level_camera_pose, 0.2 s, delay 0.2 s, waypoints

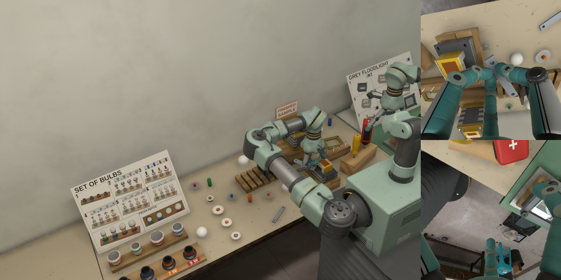R 627 1082 1331, 0 100 0, 90 0 44, 142, tips 0 -112 126, 62 35 146, -61 35 146. L 289 1169 1214, -1 100 -1, -68 -1 -74, 3, tips 0 15 144, 2 -4 143, -7 -5 142. Base. Camera 1344, -7 63 77, 99 12 0
R657771583500600500590500544142t500500500i500500500m500500500 L572792553499600499432499426003t500500500i500500500m500500500 B500500500

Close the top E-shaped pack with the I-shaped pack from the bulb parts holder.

R657770583500600500590500544142t500500501 L603793558500600500412500453025t500475484i472519469m527516476
